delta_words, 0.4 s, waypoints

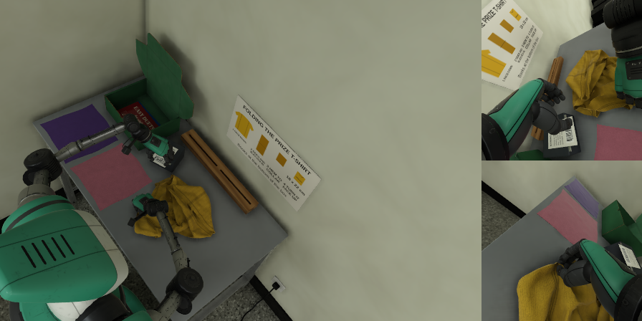R -123 1519 689, 3 100 -2, -65 4 76, 0, tips 17 48 120, 20 60 125, 3 58 124, -13 55 122, -27 57 109. L -70 1357 854, 5 100 5, -97 3 24, 42, tips 15 -18 125, 21 -75 126, 4 -75 125, -13 -76 122, -27 -77 109. Base. Camera 1534, 16 82 54, 98 -19 0

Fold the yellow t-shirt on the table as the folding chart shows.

R right 3 up 9 near 11 cw 3t502519490i501480492m501492497r500499500l500499500 L away 1 open 1t500500500i500500500m500500500r500500500l500500500 B500500500
